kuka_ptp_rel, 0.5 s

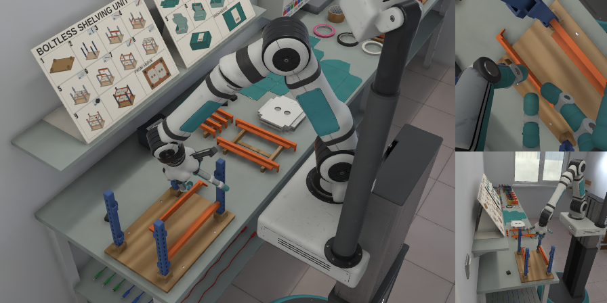R joints -32 21 121 -27 55 -29, 442 133 239, 3 -42 -90, 17 89 -41, 22, tips 0 -19 146, 113 -37 129, 11 16 147, -11 15 146, -113 -37 129. Torso joints 824. Base. Camera -269 981 1417, 40 -59 -70, -82 -57 1

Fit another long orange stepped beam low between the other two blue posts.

PTP_REL {A1 3.53, A2 -1.34, A3 1.67, A4 -2.36, A5 -1.04, A6 -37.91}
GRIP(21.8)
